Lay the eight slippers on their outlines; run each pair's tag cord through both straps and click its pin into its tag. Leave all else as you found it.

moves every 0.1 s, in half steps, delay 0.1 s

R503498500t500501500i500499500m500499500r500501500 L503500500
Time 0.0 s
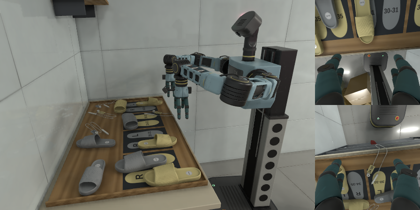C521 R517611592500600500506500400112t519434631i519566631m481566631r481434631e570566647 L526603490500600500494500600112t519566631i519434631m481434631r481566631e569558427

R492502511t500509500i500491500m500491500r500509500 L510496484
R474506530500498500500t500510503i500484504m500484504r500516504 L521494459
R448512556500496500500t500504500i500496500m500496500r500504500 L536488426
R425516580500494500500t500503499i500498499m500498499r500502499 L550484395
R408522600501494501500t500500498 L552484392
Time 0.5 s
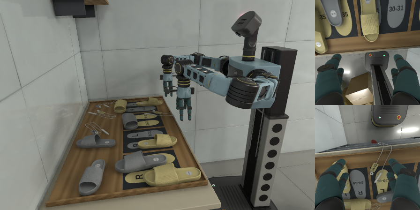C521 R511612598501600500508500400097t519442633i519556633m481556633r481444633e570567647 L529602482500600500494500600112t519566631i519434631m481434631r481566631e573558423

R398524610501492501500t500502499i500499499m500499499r500501499 L545486405
R397526614t500509502i500486502m500486502r500514502 L532490436
R398526613503492503500t500524501i500464500m500464500r500536500
R412524599t500507501i500490501m500490501r500510501
R432518579503494503500t500492499i500511498m500511498r500489498
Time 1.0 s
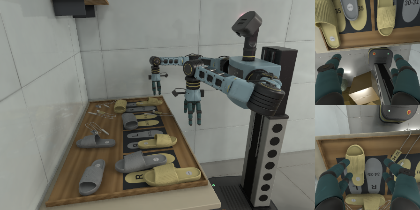C521 R490617621501600499513499401064t519458633i519538634m481538634r481462634e564568642 L536599467500600500494500600112t519566631i519434631m481434631r481566631e588560412

R457510550i500521498m500521498
R481504526r500485498
Rt500497499
hold
hold
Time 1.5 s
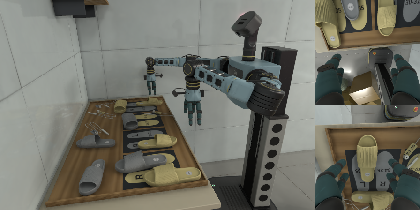C521 R483619629501600500515500401094t519445632i519555632m481555632r481445632e559568636 L537599467500600500494500600112t519566631i519434631m481434631r481566631e588560412

hold
hold
hold
L504498499
R501496499
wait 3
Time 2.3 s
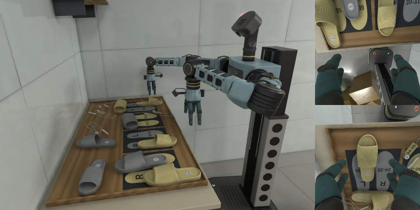C521 R482619629500600500515500401094t519445631i519555631m481555631r481445631e559568636 L537599467500600500494500600112t519566631i519434631m481434631r481566631e588560412

R503518500499500501500
R501540501
R501568501
R500584503
R501586501
R501578501
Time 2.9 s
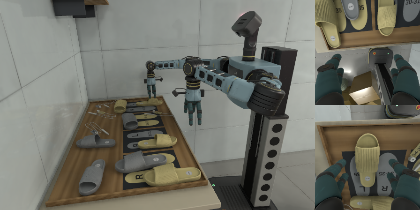C521 R482629629500600500515500401094t519445631i519555631m481555631r481445631e559572636 L537599467500600500494500600112t519566631i519434631m481434631r481566631e588560412

R503560500
R503544500
R503526500
hold
hold
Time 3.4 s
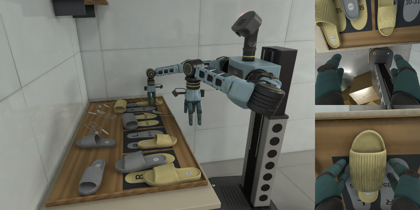C521 R482641629500600500515500401094t519445631i519555631m481555631r481445631e558577635 L537599467500600500494500600112t519566631i519434631m481434631r481566631e588560412

hold
hold
Rt500511500i500489500m500489500r500511500
hold
Rt500511500i500489500m500489500r500511500
Rt500511500i500490500m500490500r500511500
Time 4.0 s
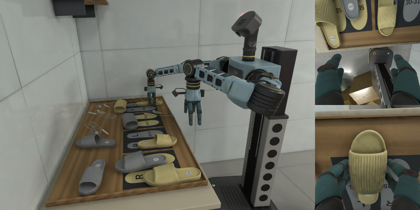C521 R482642629500600500515500401077t519454631i519547632m481547632r481453632e558577635 L537599467500600500494500600112t519566631i519434631m481434631r481566631e588560412

Rt500511500i500489500m500489500r500511500
Rt500498500i500502500m500489500r500511500
Rt500501500i500497500m500498500r500501500
Rt500507499i500488500m500490499r500509499
Rt500514499i500480499m500483498r500517498
Rt500515498i500478498m500479497r500521497
Ri500478498
Rt500514499r500519497
hold
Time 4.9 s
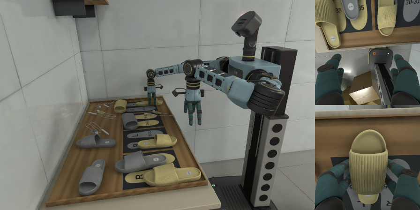C521 R482642629500600500515500401069t519459631i519544631m481541631r481461631e558577635 L537599467500600500494500600112t519566631i519434631m481434631r481566631e588560412

hold
R503470500
R503440497500498500500
R507400487500494500500
R514378469500484500500
R527392429500464500500e507458513
R541424389500442500500
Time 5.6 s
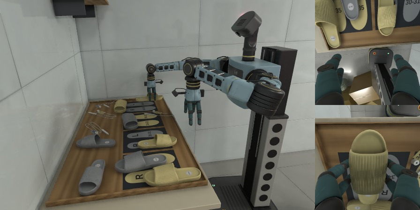C521 R483629628500600500518500402069t519459631i519544631m481541631r481461631e559572637 L537599467500600500494500600112t519566631i519434631m481434631r481566631e588560412

R553462359500426500500
R557484347500418500500
R560496341499416499500
R562498339500416497500
R562500339500416497500
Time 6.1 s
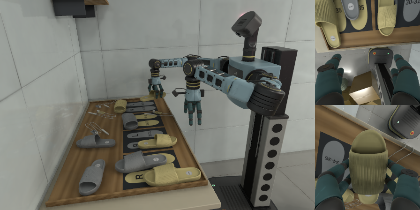C521 R492619601499600500562501422069t519459631i519544631m481541631r481461631e560569638 L537599467500600500494500600112t519566631i519434631m481434631r481566631e588560412

R562500339499414499500
R562500339499414499500
R562500339499414499500e455500428
R560504341499416499500e454500416
R559516348499420499500e456502410
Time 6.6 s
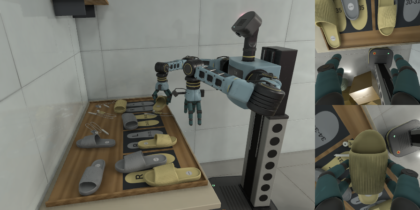C521 R504619568499600501596501472069t519459631i519544631m481541631r481461631e552569627 L537599466500600500494500600112t519566631i519434631m481434631r481566631e588560412

R548554376499434499500
R536590412497454500500
R521602453497474500500 L501498501
R511594480497488500500
R504572496
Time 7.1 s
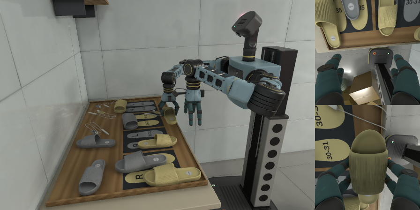C521 R513631543500600500599500515069t519459631i519544631m481541631r481461631e546574613 L537599466500600500494500600112t519566631i519434631m481434631r481566631e588560412

R503550500
R503530503
hold
hold
hold
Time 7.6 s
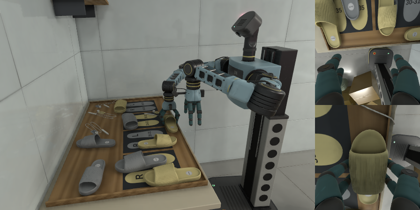C521 R513642543500600500599500517069t519459631i519544631m481541631r481461631e546578612 L537599466500600500494500600112t519566631i519434631m481434631r481566631e588560412

R501498501
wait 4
R500498503
hold
hold
hold
Rt500510500i500484499m500485499r500514499
Rt500503500i500494500m500495500r500505500
Rt500499500i500501500m500501500r500499500
Rt500497500i500503500m500503500r500497500
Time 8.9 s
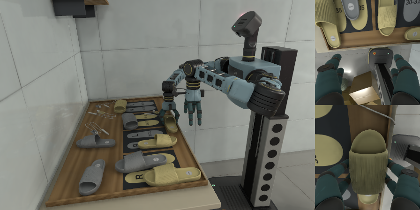C521 R513642543500600500599500517071t519458631i519545631m481541632r481460631e546578612 L537599466500600500494500600112t519566631i519434631m481434631r481566631e588560412

Rt500495500i500505500m500505500r500495500
Rt500490500i500510500m500510500r500488500
Rt500493500i500508500m500508500
Rt500496500i500502500r500493500
hold
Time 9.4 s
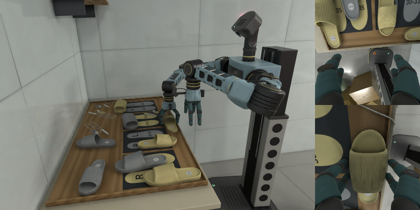C521 R513641543500600500599500517089t519448631i519554632m481550632r481450632e546578612 L537599466500600500494500600112t519566631i519434631m481434631r481566631e588560412

hold
R503476503
R503450503
R501416501
R503400500
R503404500
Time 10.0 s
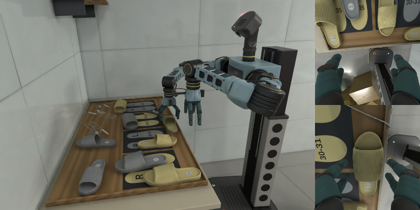C521 R513635543500600500599500517087t519448631i519552631m481551632r481449632e546576613 L537599466500600500494500600112t519566631i519434631m481434631r481566631e588560412

R503424500
R501452501
hold
hold
hold
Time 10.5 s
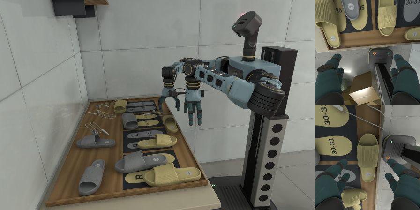C521 R513620543500600500599500517087t519448631i519552631m481551632r481449632e545570612 L537599466500600500494500600112t519566631i519434631m481434631r481566631e588560412

hold
B502499504
B507495514
B515490530
B523485545
B529481557
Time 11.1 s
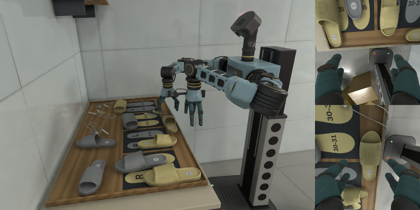C521 R510620539500600500598500521087t519448631i519552631m481551632r481449632e539570610 L537599464500600500490500599112t519566631i519434631m481434631r481566631e590560412

B534478566
B536477571
B536477572
B535478568
B531480562
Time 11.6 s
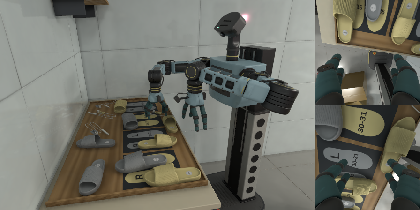C521 R492621519500600500590500544087t519448631i519552631m481551632r481449632e504570595 L537599452500600500466500594112t519566631i519434631m481434631r481566631e602560415

B526484551
B519488538
B511493522
hold
hold
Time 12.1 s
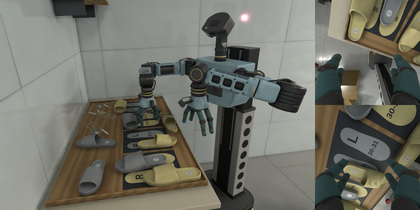C521 R484621502500600500581500558087t519448631i519552631m481551632r481449632e483570579 L539599444500600500451500587112t519566631i519434631m481434631r481566631e610560418

hold
hold
hold
hold
hold
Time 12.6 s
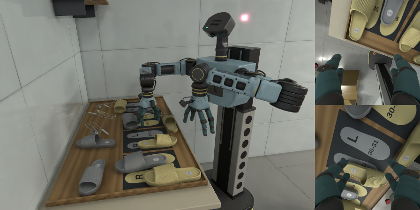C521 R484620502500600500581500558087t519448631i519552631m481551632r481449632e483570579 L539599444500600500451500587112t519566631i519434631m481434631r481566631e610560418

hold
R490498527500504500500
R474500555500508500500
R456500594500512500500
R442500622500516500500
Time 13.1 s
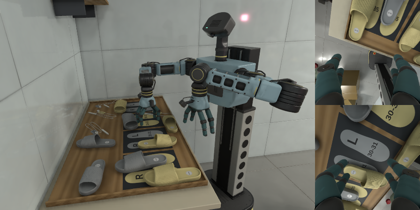C521 R483620505500600500582500557087t519448631i519552631m481551632r481449632e483570583 L539599444500600500451500587112t519566631i519434631m481434631r481566631e610560418

R434498642500518500500
R430498649500520500500
R430498652500520500500
R430500652503520500500
R428500654503520500500
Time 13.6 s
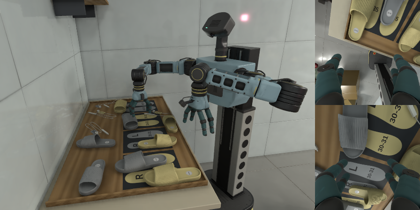C521 R469620533500600499589501546087t519448631i519552631m481551632r481449632e485570609 L539599444500600500451500587112t519566631i519434631m481434631r481566631e610560418

R428500654503520500500
R428498654501522501500
R430498652501522501500
R430498652501520501500
R428498651503520500500
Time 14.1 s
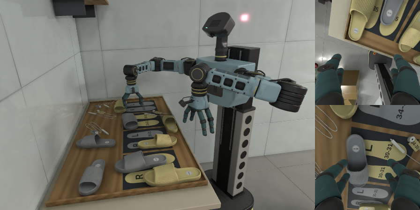C521 R454620565500600499595500532087t519448631i519552631m481551632r481449632e496570630 L539599444500600500451500587112t519566631i519434631m481434631r481566631e610560418

R428498651503520500500
R428498651501520501500
R430498652501522501500
R430500652501522501500
R431498648501520501500
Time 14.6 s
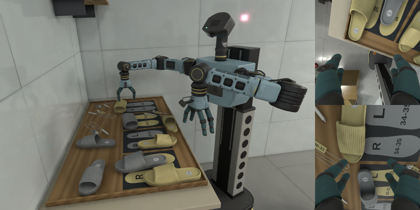C521 R439620596500600499598500518087t519448631i519552631m481551632r481449632e503569638 L539599444500600500451500587112t519566631i519434631m481434631r481566631e609560418

R434498639501518501500
R446498615503516503500e483494483 Le496500501
R461500585503512503500
R478498551
hold
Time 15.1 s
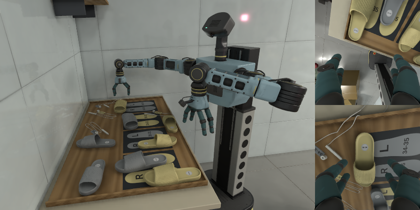C521 R426620623500600499600500505087t519448631i519552631m481551632r481449632e502569637 L539599444500600500451500587112t519566631i519434631m481434631r481566631e609560418

hold
hold
hold
R501498499
hold
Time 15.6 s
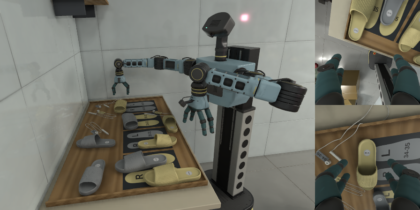C521 R425620626500600500600500504087t519448631i519552631m481551632r481449632e501568636 L539599444500600500451500587112t519566631i519434631m481434631r481566631e609560418

R501508499
R500526500
R499552499501502499500
R499576499
R501586499
R503582500
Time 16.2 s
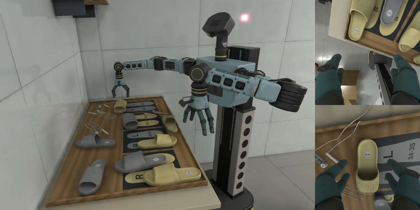C521 R424626626500600500600500504087t519448631i519552631m481551632r481449632e500570635 L539599444500600500451500587112t519566631i519434631m481434631r481566631e609560418

R503568500
R503552500
R503534500
hold
hold
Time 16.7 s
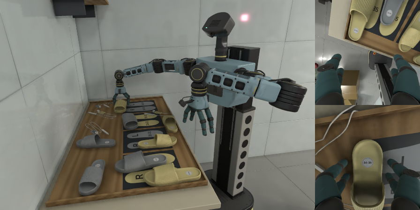C521 R424642626500600500600500503087t519448631i519552631m481551632r481449632e499573634 L539599444500600500451500587112t519566631i519434631m481434631r481566631e609560418

hold
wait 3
R503498497
hold
hold
hold
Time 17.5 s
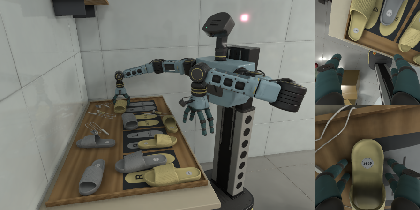C521 R424643626500600500600500503087t519448631i519552631m481551632r481449632e499574634 L539599444500600500451500587112t519566631i519434631m481434631r481566631e609560418

Rt500506500i500495499m500496499r500504499
Rt500512500i500489499m500490499r500510499
Rt500512500i500489500m500489500r500511500
Rt500512500i500488500m500488500r500512500
Rt500512500i500487500m500488500r500512500
Rt500501500i500488500m500501500r500499500
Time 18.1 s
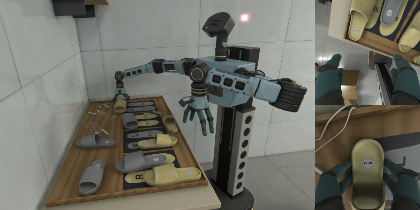C521 R424643626500600500600500503064t519461631i519541631m481542631r481458631e499574634 L539599444500600500451500587112t519566631i519434631m481434631r481566631e609560418

Rt500503500i500495500m500494500r500505500
Rt500508499i500487499m500486499r500513499
Rt500515498i500481497m500478497r500523497
Rt500515498i500480497m500478497r500523497
hold
Ri500479497
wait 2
R503470500
R504440499
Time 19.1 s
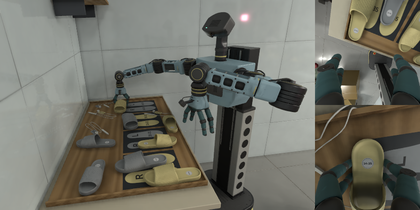C521 R424643626500600501600500503059t519463631i519539631m481541631r481460631e499574634 L539599444500600500451500587112t519566631i519434631m481434631r481566631e609560418

R507402490499496501500
R512380473500488500500
R525394435500474500500
R538422398500458500500
R548456368499446499500
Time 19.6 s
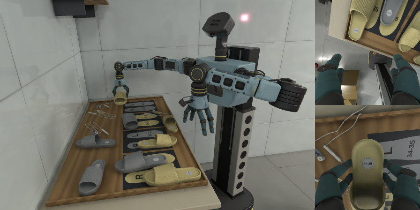C521 R426624620500600501599500512059t519463631i519539631m481541631r481460631e501570636 L539599444500600500451500587112t519566631i519434631m481434631r481566631e609560418

R553480354499440499500
R556492348499438499500
R559498345499436499500e474498472
R559500345499436499500e466498461
R557500344499436499500e458500448
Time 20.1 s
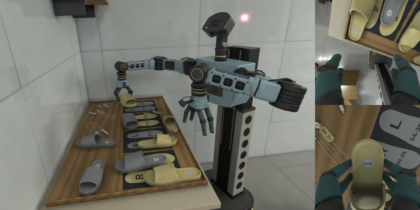C521 R437620589499600501585500553059t519463631i519539631m481541631r481460631e500569635 L539599444500600500451500587112t519566631i519434631m481434631r481566631e609560418

R556500345499438499500e455502440
R556500345499438499500e454502430
R557498347499438499500
R557498347499436499500
R557498347499436499500
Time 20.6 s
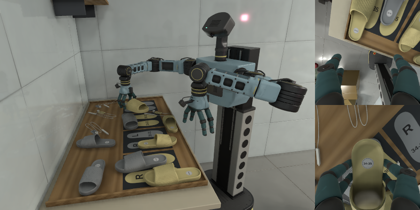C521 R448620557500600501554499584059t519463631i519539631m481541631r481460631e491569623 L539599444500600500451500587112t519566631i519434631m481434631r481566631e609560418

R557498347499436499500
R556500348499438499500
R556500348497438500500
R556508351497440500500
R553520356497442500500
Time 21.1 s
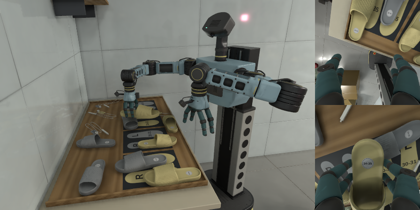C521 R459620525500600501510499599059t519463631i519539631m481541631r481460631e483570600 L539599444500600500451500587112t519566631i519434631m481434631r481566631e609560418

R542556388499454499500
R529590425497468500500
R515602464
R506590489
R503568500497498500500
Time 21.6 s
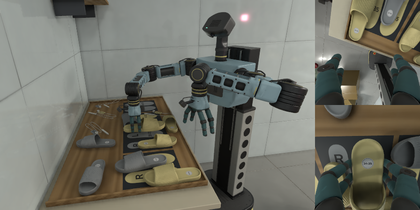C521 R466634506500600501484499599059t519463631i519539631m481541631r481460631e483575581 L539599444500600500451500587112t519566631i519434631m481434631r481566631e609560418

R500548503
R500528503
hold
hold
hold
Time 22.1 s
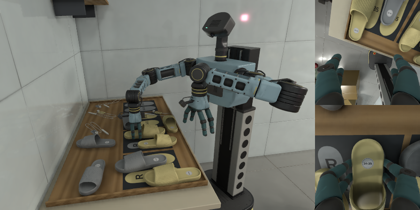C521 R466643506500600500483500599059t519463631i519539631m481541631r481460631e484580580 L539599444500600500451500587112t519566631i519434631m481434631r481566631e610560418

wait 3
R501500504
hold
hold
R500498503
hold
hold
Rt500507499i500490499m500489499r500511499
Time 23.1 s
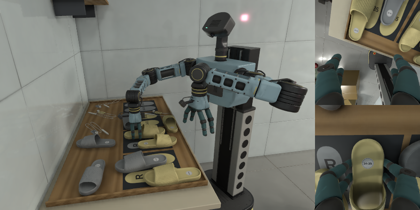C521 R466643506500600500483500599059t519463631i519539631m481541631r481460631e484580580 L539599444500600500451500587112t519566631i519434631m481434631r481566631e610560418

Rt500499500i500499500m500499500r500499500
Rt500498500i500502500m500502500r500498500
Rt500496500i500504500m500504500r500496500
Rt500491500i500508500m500508500r500493500
Rt500491500r500493500
Rt500495500i500505500m500503500r500497500
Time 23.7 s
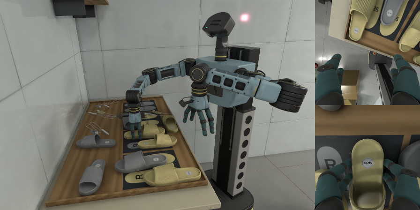C521 R466643506500600500483500599068t519458631i519543631m481545631r481456631e484580580 L539599444500600500451500587112t519566631i519434631m481434631r481566631e610560418

Ri500502500
Rm500499500r500501500
Rm500499500
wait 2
R501474501t500496500i500504500m500503500r500497500e497482497
R501444504500502500500
R497404514500508500500r500497500
R490382530500520500500
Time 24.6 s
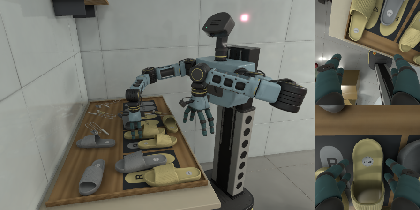C521 R466639506500600500483500599083t519450631i519549631m481549631r481451631e483577581 L539599444500600500451500587112t519566631i519434631m481434631r481566631e610560418

R477394567500546500500
R463424604501572499500
R452460632501592499500
R447482646501602499500
R445494651501608499500
